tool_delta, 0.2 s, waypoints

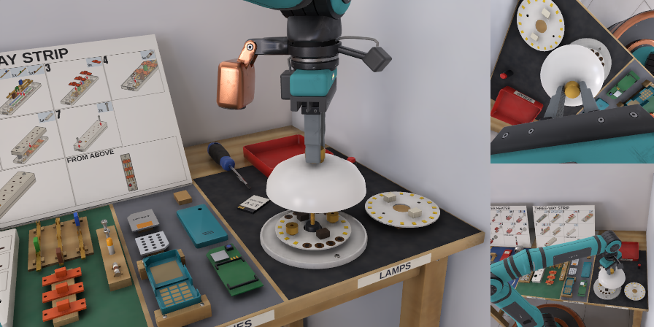R 85 246 609, 0 100 -1, -29 -1 -96, 29. Camera 369, -3 39 92, 100 7 0

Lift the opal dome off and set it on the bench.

R497440498501500571483
